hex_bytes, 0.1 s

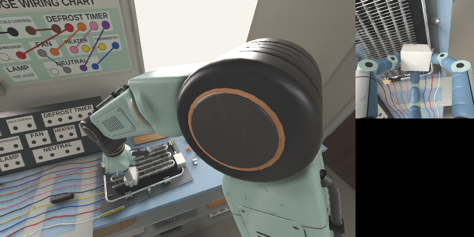R -183 529 271, 0 100 0, -36 0 -93, 38, tips 0 -33 147, 29 20 147, -11 7 141. Base. Camera 633, 0 69 72, 100 0 0

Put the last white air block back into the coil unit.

70589D8068047FF741D6D800800800800800800800800800800800800
